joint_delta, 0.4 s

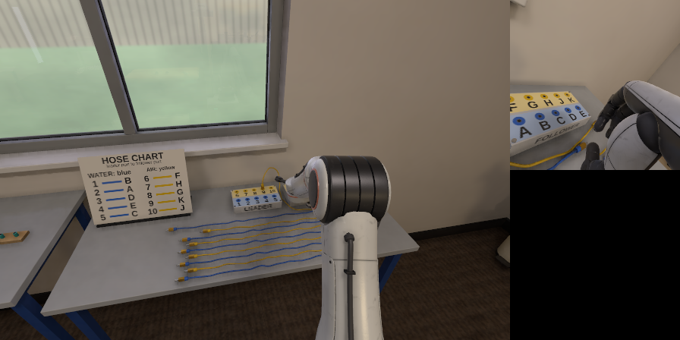R joints 12 32 102 -104 38 117, 744 -267 103, 25 -23 -94, 51 -79 33, 10, tips 24 45 154, 25 90 156, 9 62 105, -14 57 94, -30 56 85. Torso joints 469. Base. Camera 29 140 775, 82 -15 -56, -18 -98 0

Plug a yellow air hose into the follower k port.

R537546436578467578500t500499500i500500500m500500500l500500500 B500500500
